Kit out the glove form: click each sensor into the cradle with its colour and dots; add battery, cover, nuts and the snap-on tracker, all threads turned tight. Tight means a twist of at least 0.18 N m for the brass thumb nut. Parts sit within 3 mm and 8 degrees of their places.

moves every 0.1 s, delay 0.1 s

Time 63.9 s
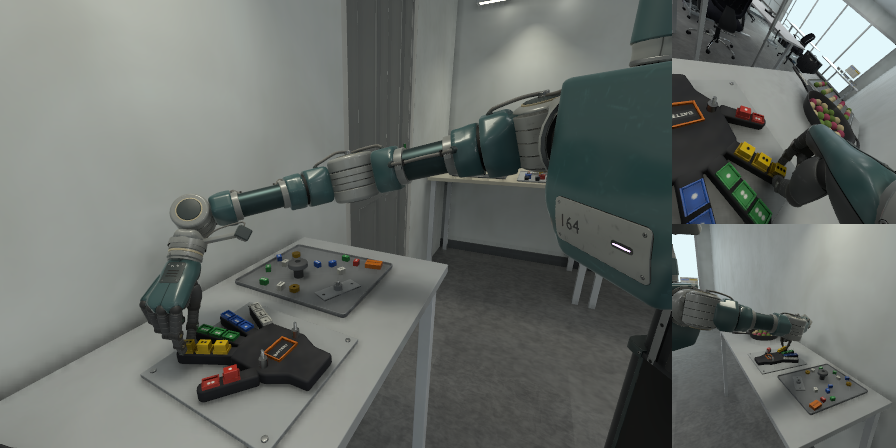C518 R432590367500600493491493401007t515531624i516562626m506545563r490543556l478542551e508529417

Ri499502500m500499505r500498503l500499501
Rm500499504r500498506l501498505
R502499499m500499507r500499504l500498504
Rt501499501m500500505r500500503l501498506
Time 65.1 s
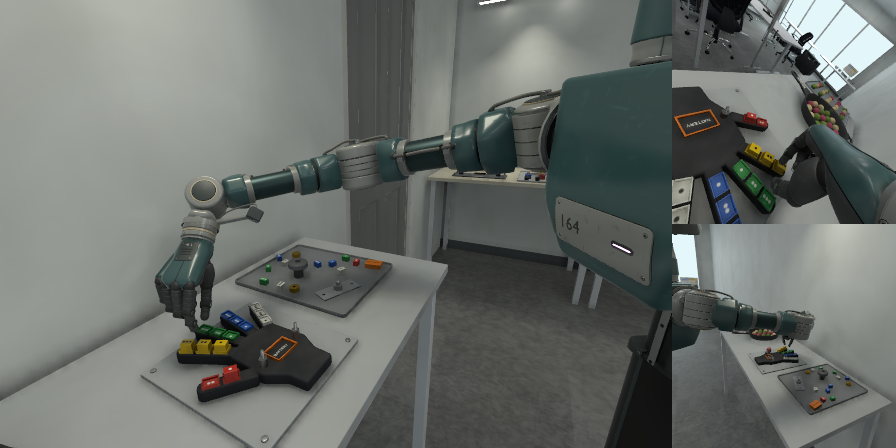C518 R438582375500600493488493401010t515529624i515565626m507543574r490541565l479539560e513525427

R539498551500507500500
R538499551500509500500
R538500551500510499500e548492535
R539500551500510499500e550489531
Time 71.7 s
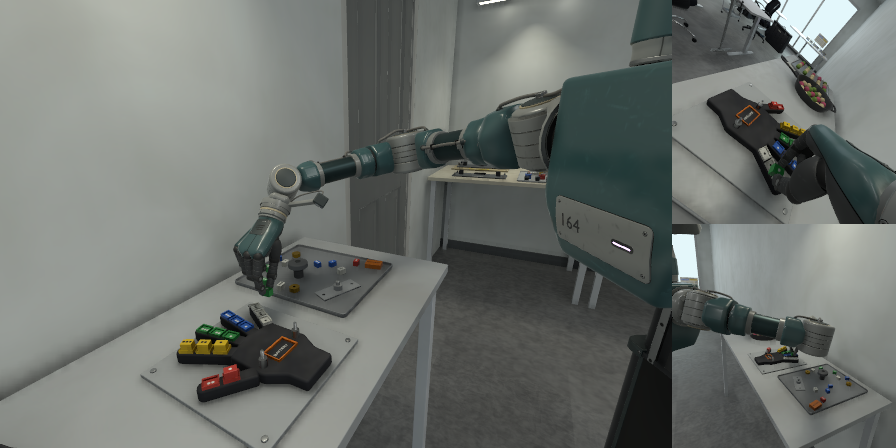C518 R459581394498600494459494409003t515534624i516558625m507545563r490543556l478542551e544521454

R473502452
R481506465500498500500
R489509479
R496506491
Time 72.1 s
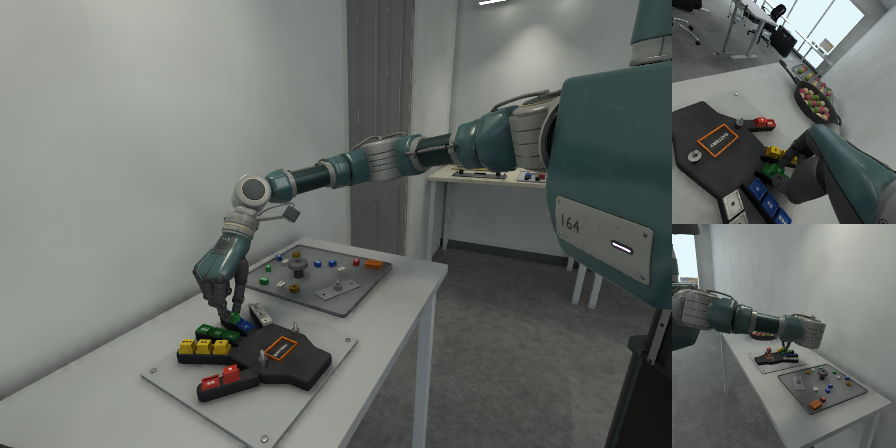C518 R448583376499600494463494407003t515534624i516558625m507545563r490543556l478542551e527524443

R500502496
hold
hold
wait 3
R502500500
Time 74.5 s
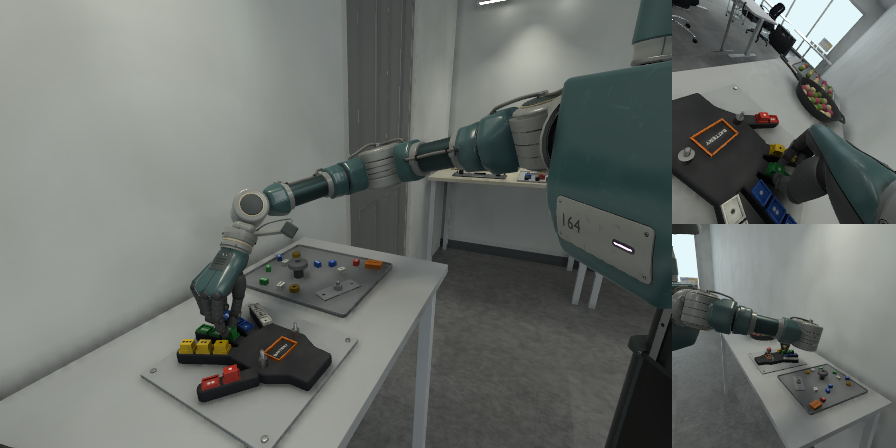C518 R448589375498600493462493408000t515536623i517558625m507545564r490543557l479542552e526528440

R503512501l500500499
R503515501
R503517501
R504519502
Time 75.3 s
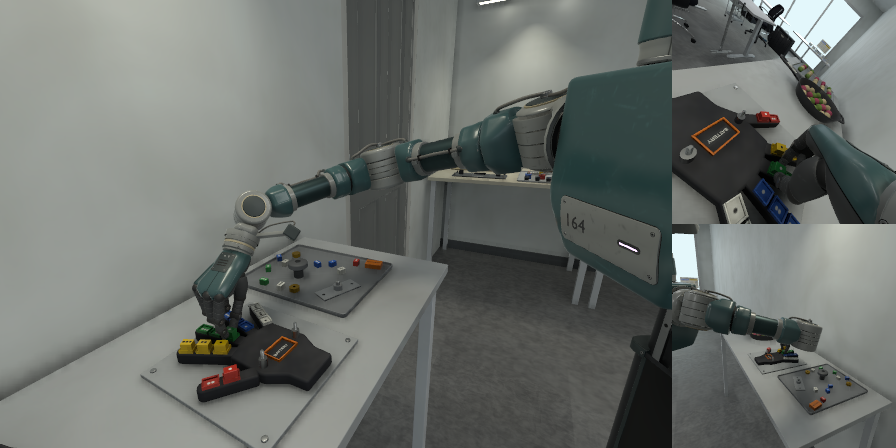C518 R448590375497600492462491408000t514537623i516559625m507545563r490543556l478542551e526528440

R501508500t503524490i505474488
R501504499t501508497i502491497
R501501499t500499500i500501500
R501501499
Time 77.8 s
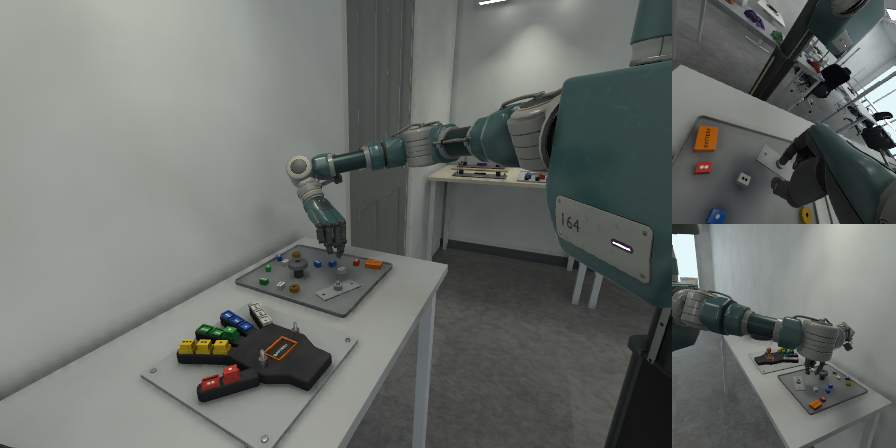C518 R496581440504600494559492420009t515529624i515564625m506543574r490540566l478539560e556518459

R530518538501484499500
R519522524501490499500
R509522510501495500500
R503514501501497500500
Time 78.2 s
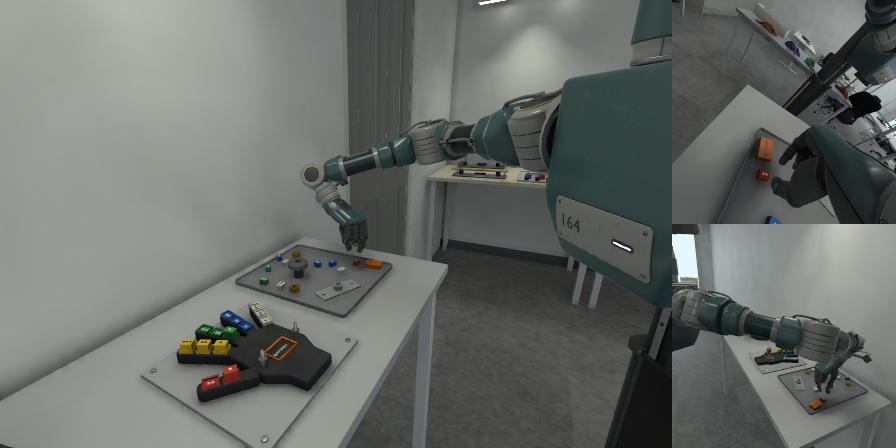C518 R510587459507600495579492439009t515529624i515564625m506543574r490540566l478539560e560517461

hold
R501499499500500500500
hold
hold
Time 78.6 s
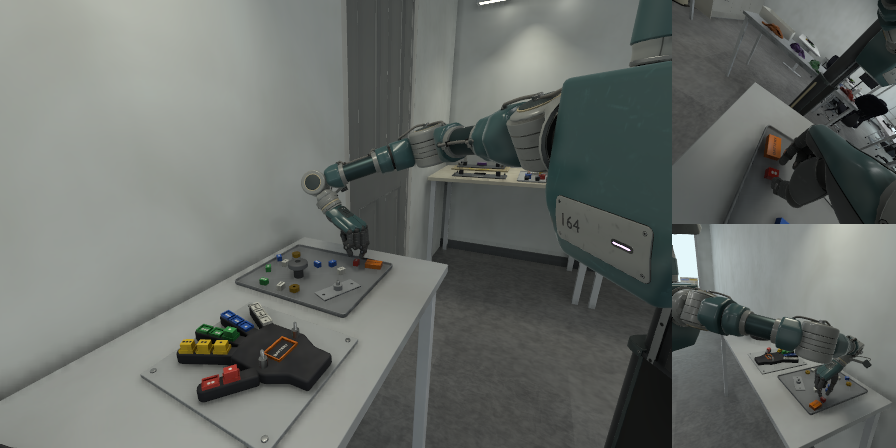C518 R510591459507600496581492441009t515529624i515564625m506543574r490540566l478539560e560518460

R501507499
R501513498
R501511498
R501506498
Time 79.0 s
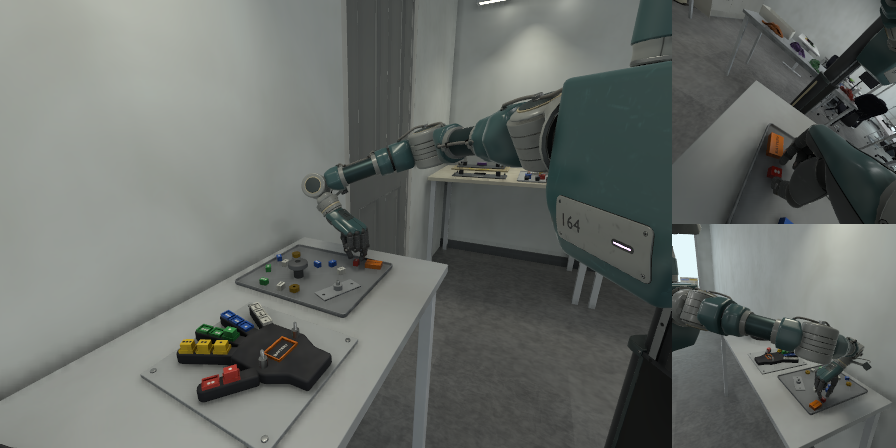C518 R510594459507600496580492441009t515529624i515564625m506543574r490540566l478539560e559519460

R501502499
hold
hold
R501499499500499500500t500502500i500497500
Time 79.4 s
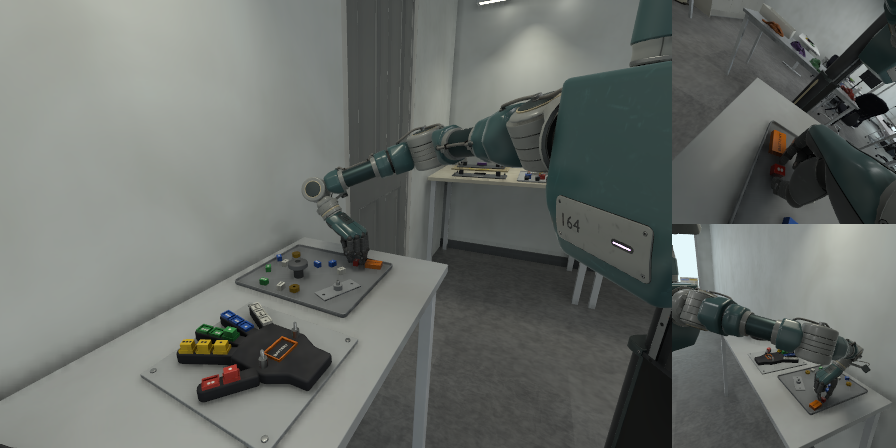C518 R510596459507600496580492441009t515529624i515564625m506543574r490540566l478539560e558520460

Rt500504500i500495500
Rt500504500i500495500
Rt500504500i500494500
Rt500499500i500497500
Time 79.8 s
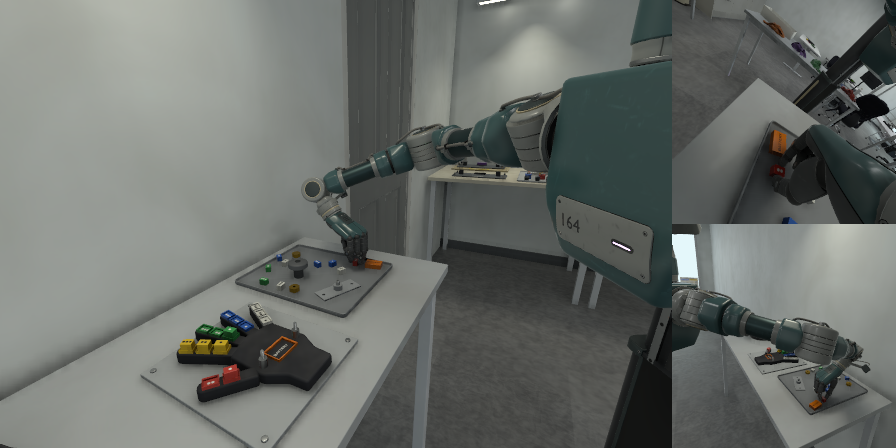C518 R510596459507600496581492442004t515532624i515560626m506543574r490540566l478539560e558520460

Rt501504499i501495498m500500499r500500499l501500499
Rt501508497i502491496m500500497r500500497l501500497
Rt501511497
Ri501492497m500500497r500500497
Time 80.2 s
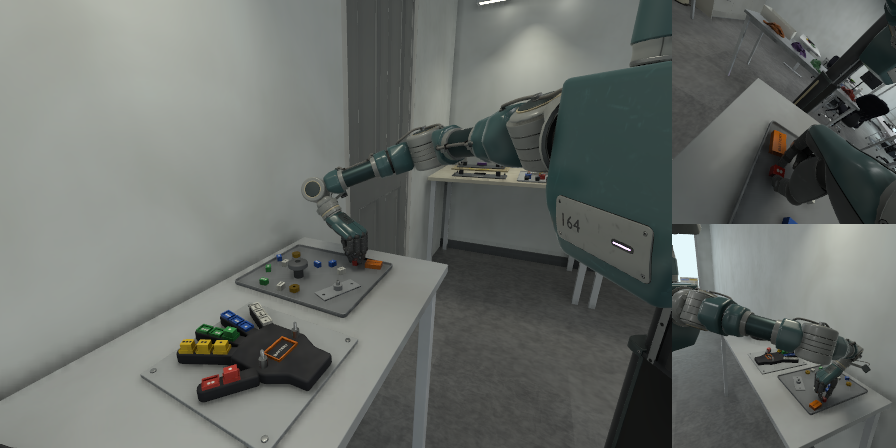C518 R510596459507600496581492442003t515533624i516558625m506544572r490540564l479539558e558520460

Rm500500497r500500497l501501497
Rm500500497
Rm500500497r500500497
Rm500500497r500501497l500500498
R501497499
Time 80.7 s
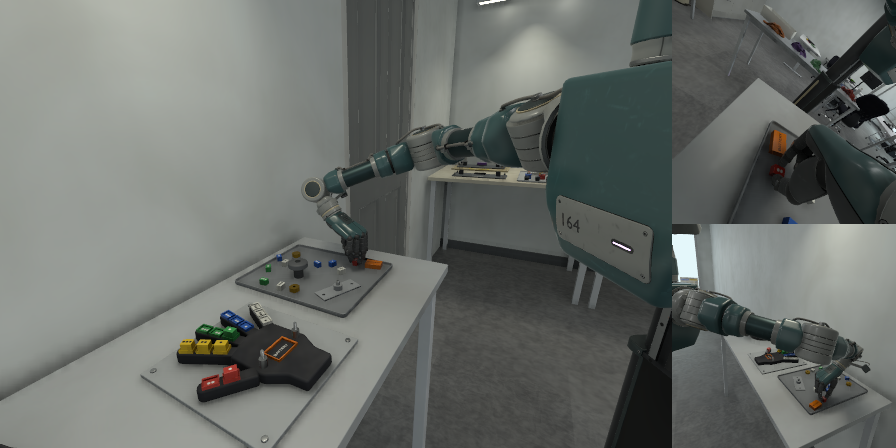C518 R510596459507600496581492442002t516533624i516558625m506544569r490540561l479540555e558520460

R501488498m500500497r500501497l500500498
R499477495500501500500
R492469482500503500500m500500497r500501498l500501498
R484467467500504500500
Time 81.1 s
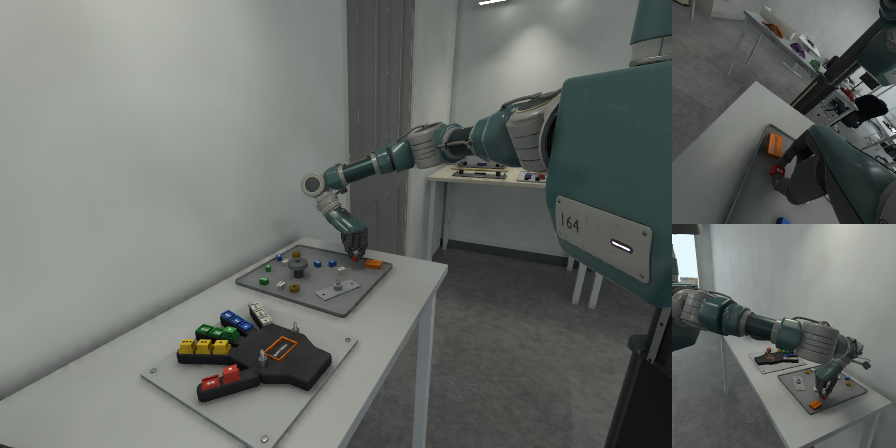C518 R510591459507600496581492441003t516533624i516558625m506544565r490541558l479540552e559518460

R475476453500506500500
R470489445500509500500m500501499r500501499l500501499e479502493
R468497441500511500500
R468499441500512500500
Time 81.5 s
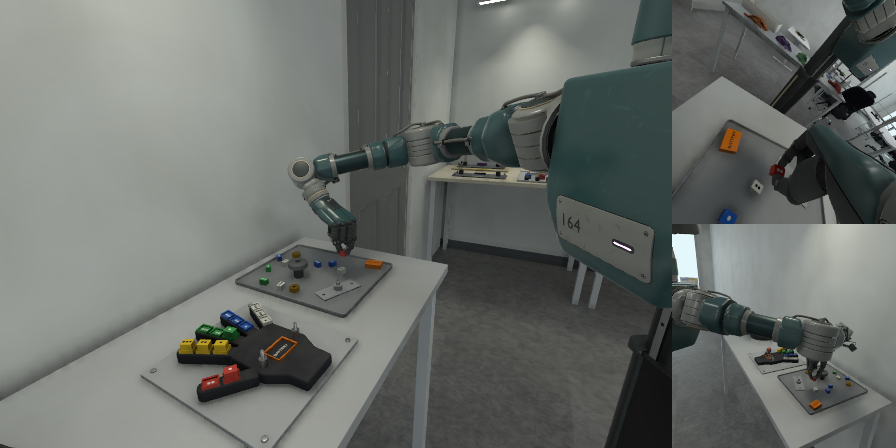C518 R500581441507600496575492434003t516533624i516558625m507544563r490542557l478541551e554518459

R469500441500513500500
R469500441500513501500
R468499440499513501500
R468500441499513501500e470508481
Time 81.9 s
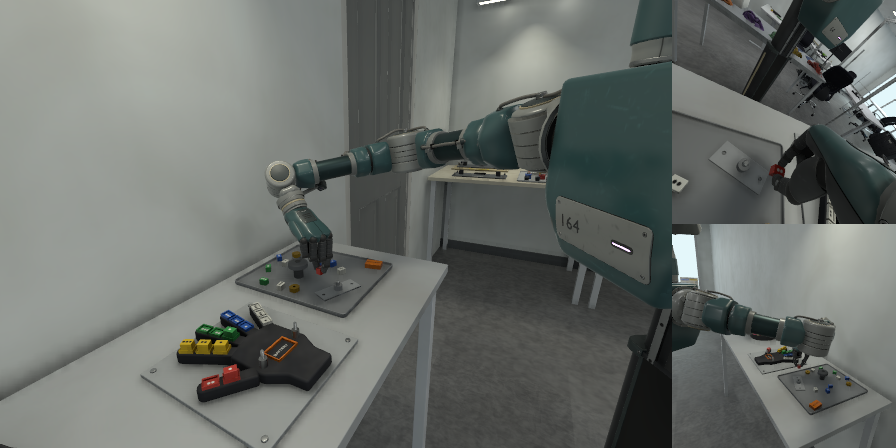C518 R486581416506600496562493422003t516533624i516558625m507545563r490542556l478542551e542522453

R468500441500513501500e469505479
R468499441500513501500e470506477
R469500441499513501500e469507474
R468500441499513501500
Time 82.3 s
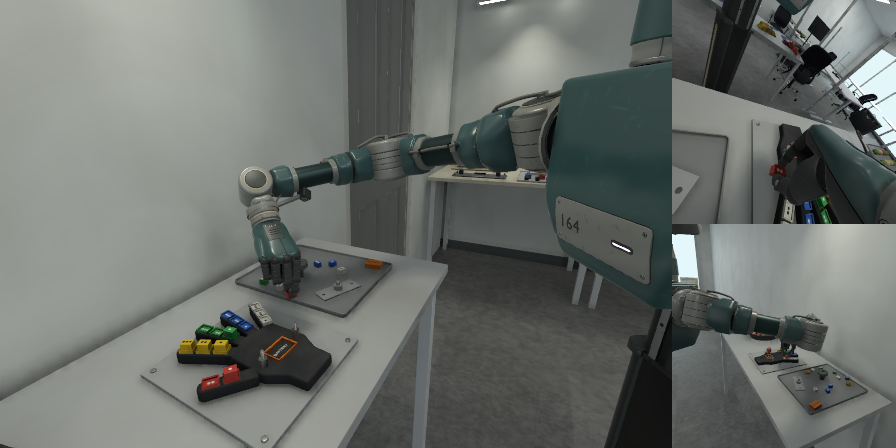C518 R474581393505600495548493412003t516533624i516558625m507545563r490542556l478542551e529525444

R468500441500512501500
R468500442500511501500
R470501444500509501500e471503462
R473503449500507501500e473501461
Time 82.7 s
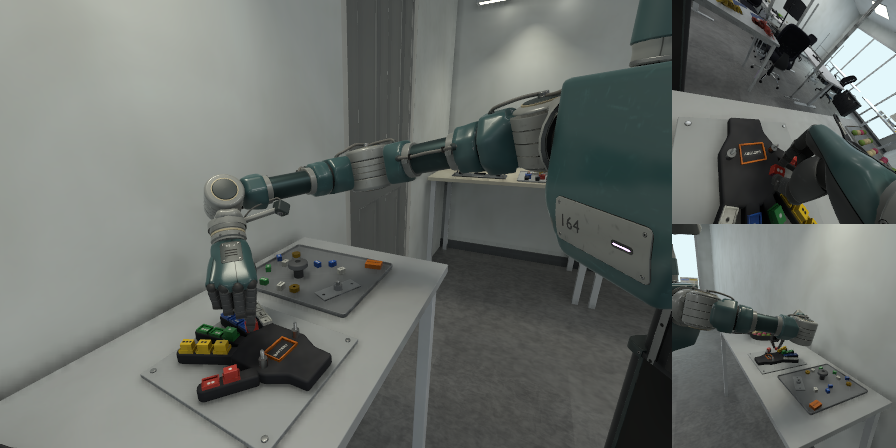C518 R458581365504600493529493405003t516533624i516558625m507545563r490542556l478542551e516528430

R480507463500505501500
R488510477
R495508490
R499503497
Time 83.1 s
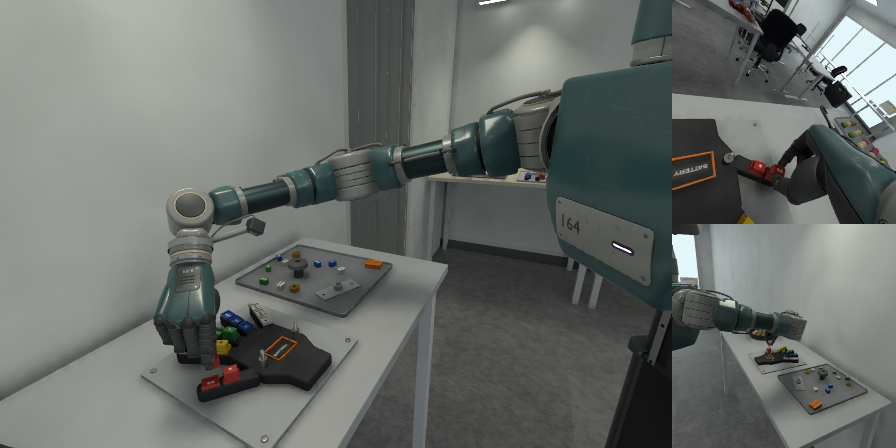C518 R449584348503600493522493403003t516533624i516558625m507545563r490542556l478542551e508529417

hold
hold
R501506499500497500500
R501512498500494500500
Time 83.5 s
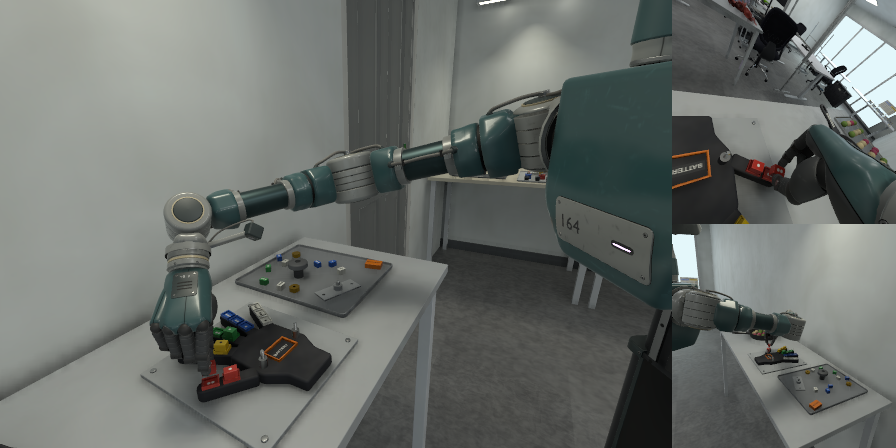C518 R449584347503600493522493403003t516533624i516558625m507545563r490542556l478542551e508529416

R501512498
R501507498
R501503500
R501502500
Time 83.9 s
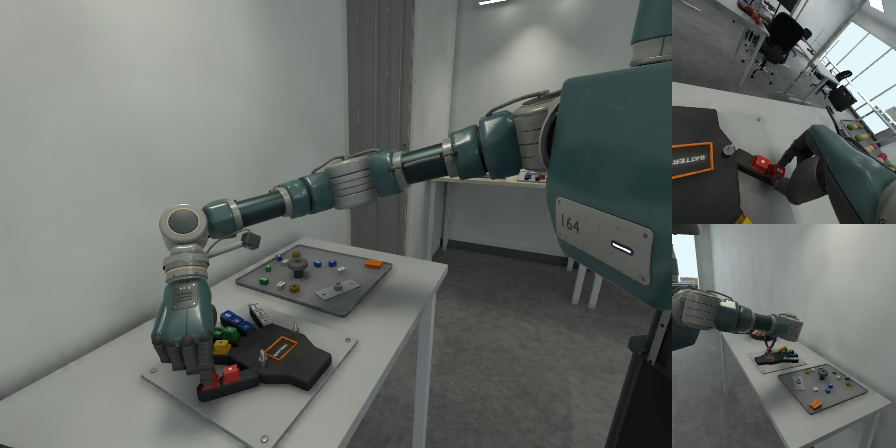C518 R449589347503600493527492404003t516534624i516558625m507545563r490542556l478542551e507531413

hold
hold
Rt500512496i502488496r499501500l500500501
R501503500t501523491i504478491m500500501r499500501
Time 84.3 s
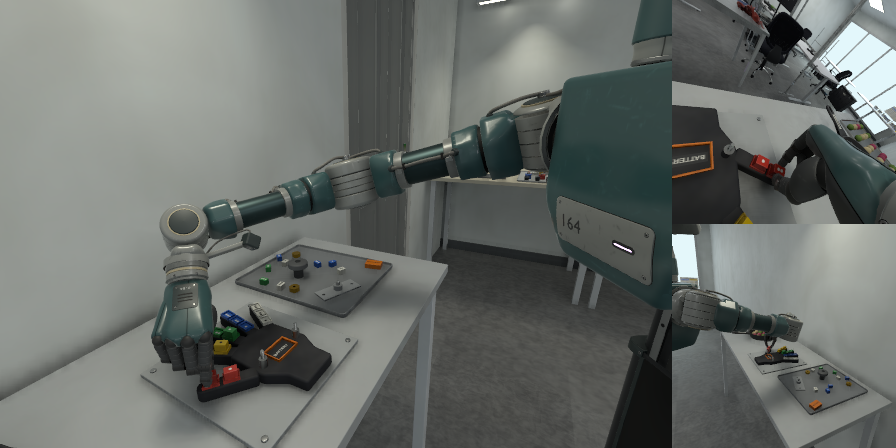C518 R449589347503600493527492404003t516534624i516558625m507545563r490542556l478542551e507531413

R501505500t503532485i506469484
R502507500
R502510501i506468483m500500499r500501499
R502512501501499500500
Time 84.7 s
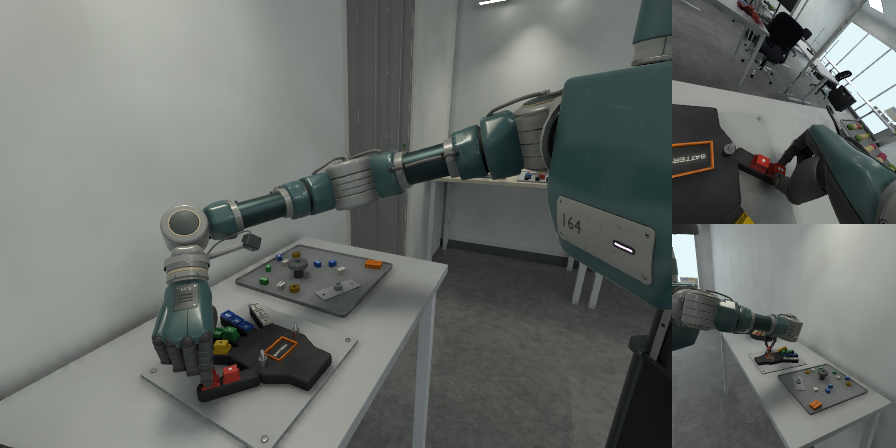C518 R449589347503600493527492404001t515536623i516558625m507545564r490542557l478542552e507532413

R502514502l501500499
R502516502
R502519502
R502520503
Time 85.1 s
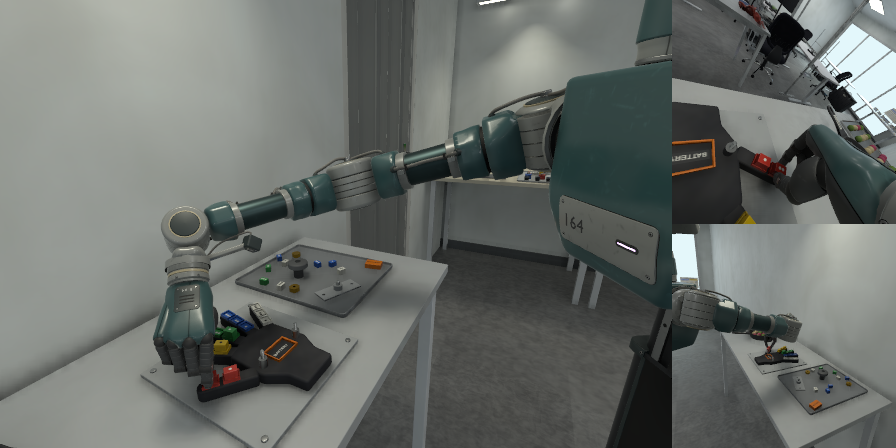C518 R449590347502600492528492404000t515536623i516558625m507545563r490543556l478542551e507532412

hold
R502519502
R501514501
R501509500t503523491i505474489
R501505499t501508497i502491497
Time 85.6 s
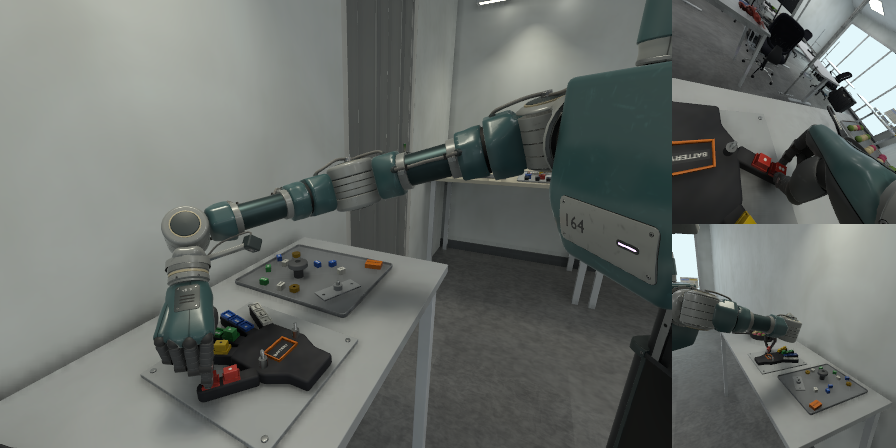C518 R449590347502600492528492404000t515537623i516559625m507545563r490543556l478542551e507532412

R501501499t500499500i500501500
R501501499i500501500
Rt499499500i499501500
Rt500498500i500501500
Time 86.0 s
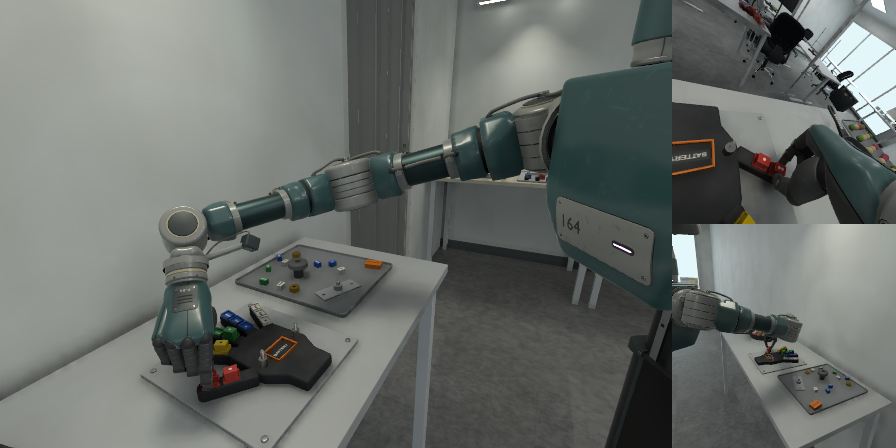C518 R448590347503600493528493404003t515535623i516561626m507545563r490543556l478542551e507532412

Ri500502500
R502498500i500502499
R501489501500501500500e499492503
R501480506500502500500t500499500m500500502r500499502l500499501
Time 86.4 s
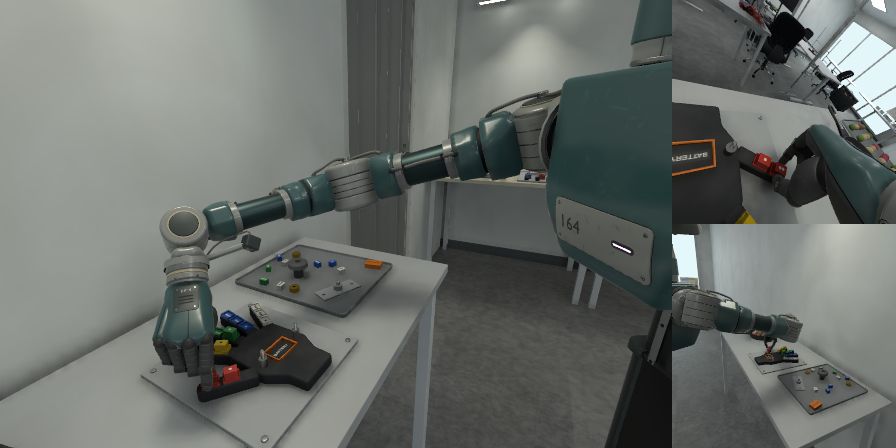C518 R449589347503600493528493404006t515533623i516563625m507545563r490543556l478542551e507532413

R502479524500506500500t500498500
R503484543500511500500t500498501i500500501m500499507r500498506l500498505
R502490557500519500500t500498501i500500501m500499504r500499504l501499504e527494544
R502496561500525500500t500498501m500497505l501498504e535494547
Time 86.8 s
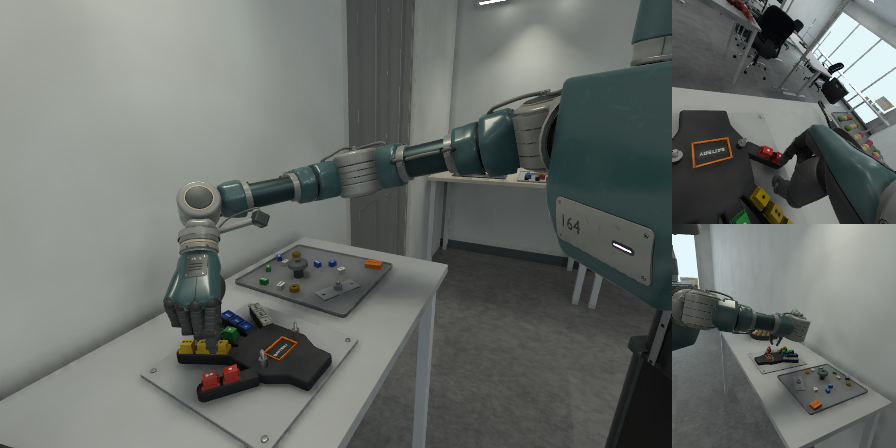C518 R449581361502600493516493402008t515531624i516564625m507544567r490541560l478540554e511528422

R503499563500530500500m500498504r500500502l501500504e539494546
R503499562500533500500r500500502l500500504e540494541
R503499562500533500500r500500502e542493536
R502499562500533501500m500501502r500500502e541491531
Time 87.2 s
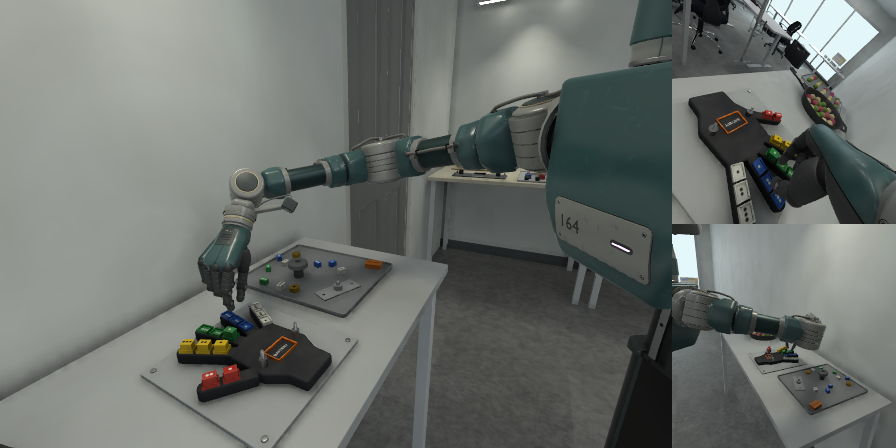C518 R449581388499600493470493405008t515530624i516564626m507542572r490541563l478539558e527525442

R502500563500534501500i499500500r500500502
R503500563500534500500
R502499563500533500500m499501501
R502498562500533500500r500499501
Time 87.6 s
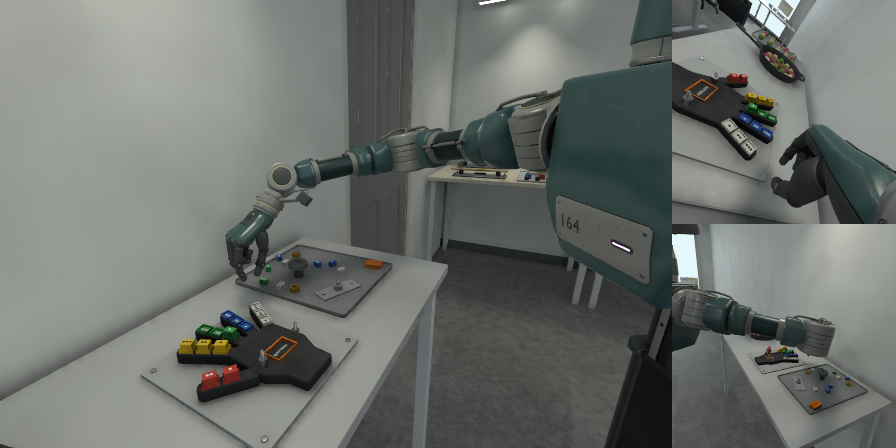C518 R449581416495600494428493431009t515530624i515564626m507542573r490541565l478539559e544521454

R502499562501533500500
R502502561501531500500m500501501e516492507
R502509556500526500500e510495504
R502517548500520500500e504500501
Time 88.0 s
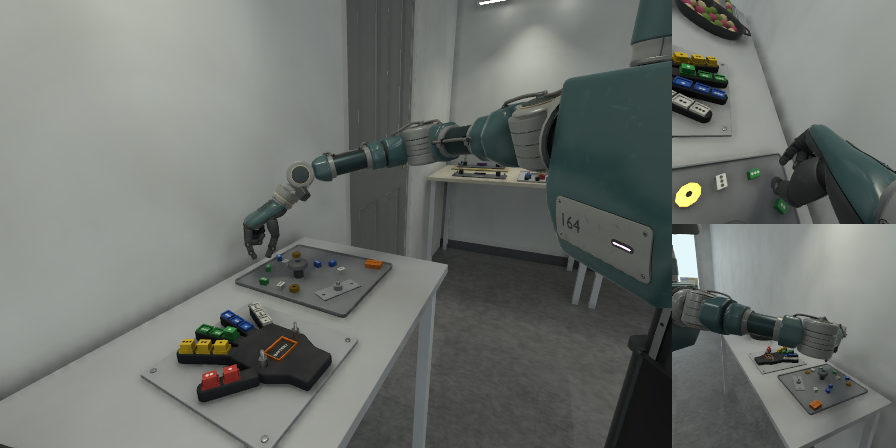C518 R449582440494600497406493466009t515530624i515564626m506543574r490540566l478539559e555517459

R501522530501513500500
R501521512501507500500
R501513501
hold
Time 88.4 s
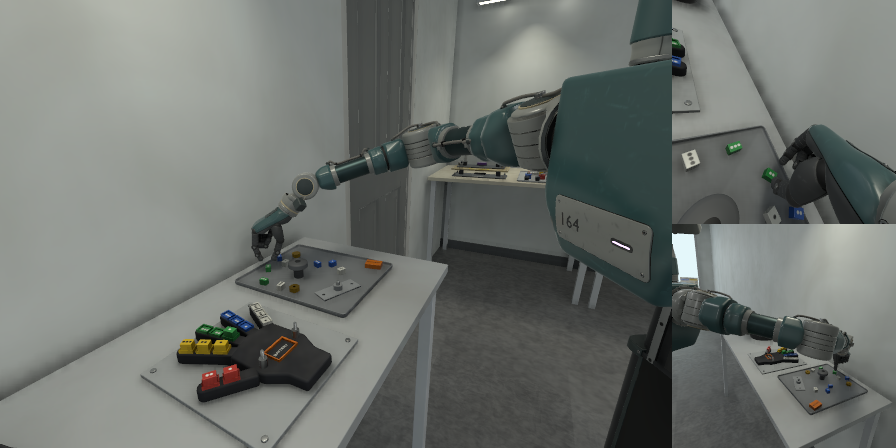C518 R449591455494600498401493488009t515530624i515564626m506544574r490540566l478539559e555518459

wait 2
R501499499
R501500499
R501506498
R501512498500499500500t500502500i500496500
